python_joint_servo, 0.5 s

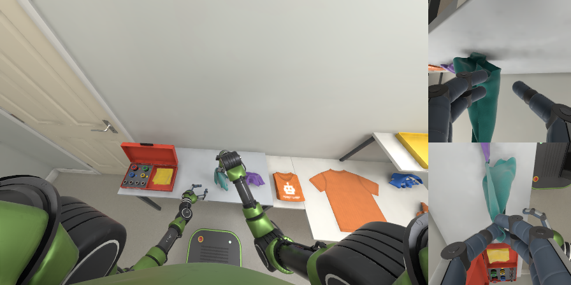R joints -29 1 109 -10 -69 -150, 482 4 264, 0 18 -98, -100 -5 0, 0, tips 0 -4 145, 12 2 147, -12 3 147. L joints -18 -25 81 -108 -23 8, 409 110 88, 66 -54 -53, 63 77 -1, 32, tips 0 25 145, 12 -24 146, -12 -24 146. Torso joints 840. Base. Camera 105 7 1036, 59 5 -81, 8 -100 0
right.servo_j([-0.498, 0.009, 1.896, -0.166, -1.200, -2.620])
right.gripper.move(0.000)
right.move_thumb(0.000, -0.004, 0.145)
right.move_index(0.012, 0.002, 0.147)
right.move_middle(-0.012, 0.003, 0.147)
left.servo_j([-0.322, -0.428, 1.420, -1.880, -0.396, 0.136])
left.gripper.move(0.032)
left.move_thumb(0.000, 0.025, 0.145)
left.move_index(0.012, -0.024, 0.146)
left.move_middle(-0.012, -0.024, 0.146)
torso.move(0.840)
base.move(0.000, 0.000, 0.000)

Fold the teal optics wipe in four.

right.servo_j([-0.511, 0.015, 1.878, -0.141, -1.170, -2.630])
right.move_thumb(0.000, 0.017, 0.133)
right.move_index(0.012, -0.016, 0.138)
right.move_middle(-0.012, -0.015, 0.138)
left.servo_j([-0.296, -0.426, 1.411, -1.927, -0.379, 0.171])
left.gripper.move(0.033)
